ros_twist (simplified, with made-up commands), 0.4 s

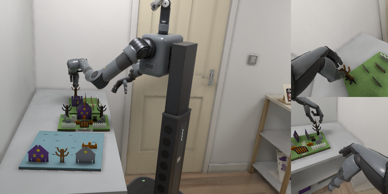R 431 -110 78, -10 52 -85, 99 2 -10, 96, tips 17 -13 122, 29 106 123, 6 107 125, -18 107 121. L 652 133 125, 5 -8 -100, -70 71 -9, 22, tips 17 -27 124, 25 -66 125, 6 -66 125, -13 -40 67. Base. Camera -810 1639 764, 47 -82 -32, -85 -52 9

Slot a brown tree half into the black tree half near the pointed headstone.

right_twist: {linear: {x: 0.000, y: 0.000, z: 0.000}, angular: {x: 0.00, y: 0.00, z: 0.00}}
right_gripper: {position: 0.096}
right_thumb: {thumb_x: 0.000, thumb_y: 0.000, thumb_z: 0.000}
right_index: {index_x: 0.000, index_y: 0.000, index_z: 0.000}
right_middle: {middle_x: 0.000, middle_y: 0.000, middle_z: 0.000}
right_ring: {ring_x: 0.000, ring_y: 0.000, ring_z: 0.000}
left_twist: {linear: {x: -0.003, y: 0.001, z: -0.024}, angular: {x: 0.00, y: 0.00, z: 0.00}}
left_gripper: {position: 0.022}
left_thumb: {thumb_x: -0.003, thumb_y: 0.000, thumb_z: 0.000}
left_index: {index_x: 0.000, index_y: 0.000, index_z: 0.000}
left_middle: {middle_x: 0.000, middle_y: 0.000, middle_z: 0.000}
left_ring: {ring_x: 0.000, ring_y: 0.000, ring_z: 0.000}
cmd_vel: {linear: {x: 0.000, y: 0.000}, angular: {z: 0.000}}
